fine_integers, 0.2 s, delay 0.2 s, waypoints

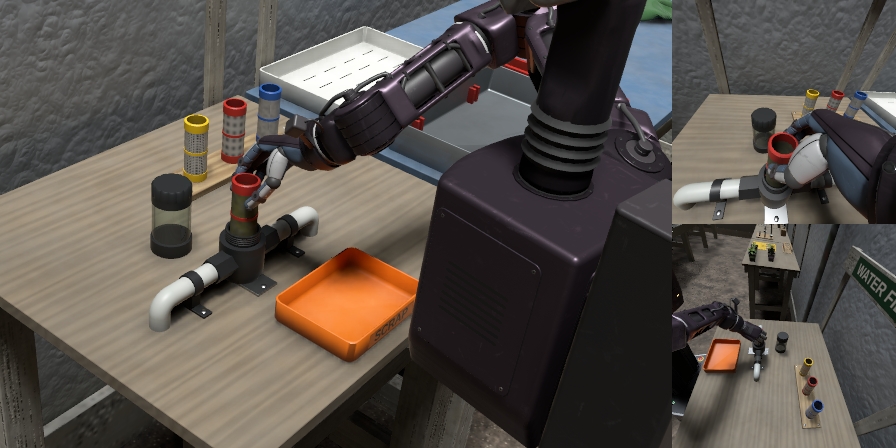R 486 -26 130, 16 53 -83, 96 -29 0, 29, tips 13 21 104, 17 62 105, 3 63 105, -11 59 102, -23 60 92. Camera -293 624 765, 57 -61 -55, -67 -73 11
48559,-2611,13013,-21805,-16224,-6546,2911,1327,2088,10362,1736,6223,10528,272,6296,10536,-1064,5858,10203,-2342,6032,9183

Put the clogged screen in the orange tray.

48637,-2637,14505,-21790,-16239,-6594,1488,1474,4597,9469,1688,4358,10000,374,5140,10232,-1064,5558,10203,-2342,5731,9183
